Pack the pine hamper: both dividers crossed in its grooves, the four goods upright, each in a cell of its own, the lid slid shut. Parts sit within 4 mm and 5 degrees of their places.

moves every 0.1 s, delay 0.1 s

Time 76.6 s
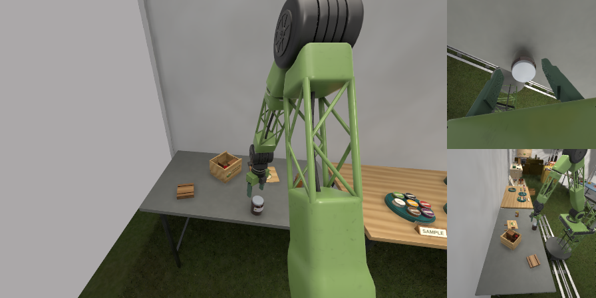C533 R545663397500600500582500557075e548493351

R505502493
R501500498500500500500
hold
hold
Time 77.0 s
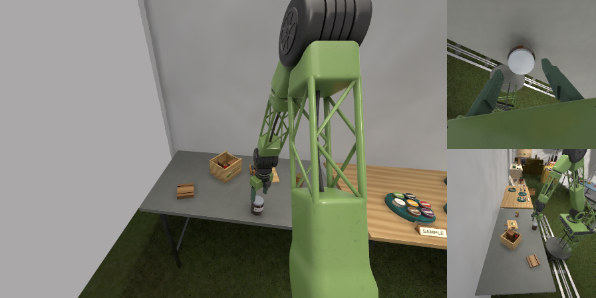C533 R547663394500600500582500557075e549493351

hold
R500506500
R500512500
R500516500
R500517500
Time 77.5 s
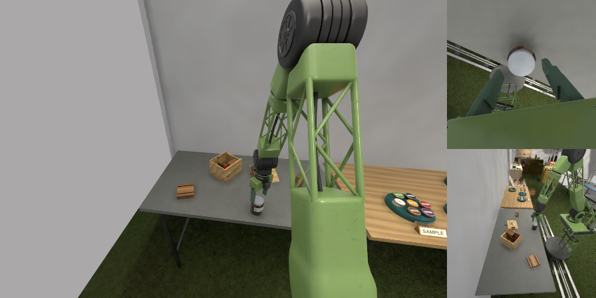C533 R547667394500600500582500557075e548496355

R500514500
R500510500
hold
R500501500
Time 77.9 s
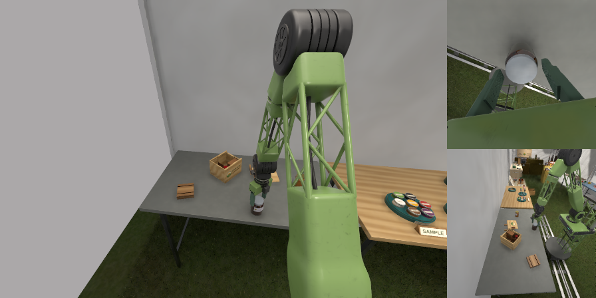C533 R547672394500600500582500557075e548498359

hold
hold
R500500500500500500476
hold
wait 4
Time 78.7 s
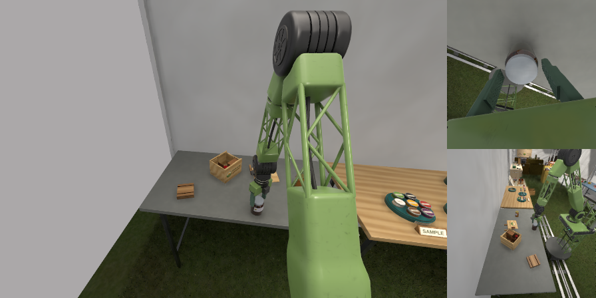C533 R547672394500600500582500557066e548499359

hold
hold
hold
R500500501500500500492
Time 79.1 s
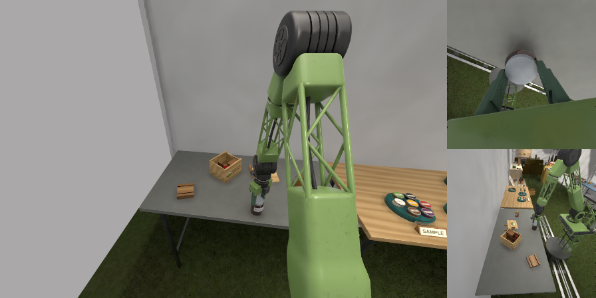C533 R547672394500600500582500557057e548499359

hold
hold
hold
hold
hold
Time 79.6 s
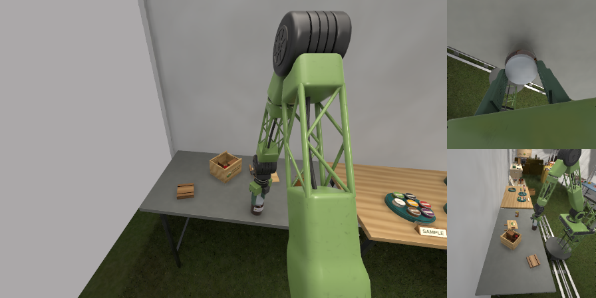C533 R547672394500600500582500557056e548499359

R500491500
R499480501
R497463504
R494450511500501500500
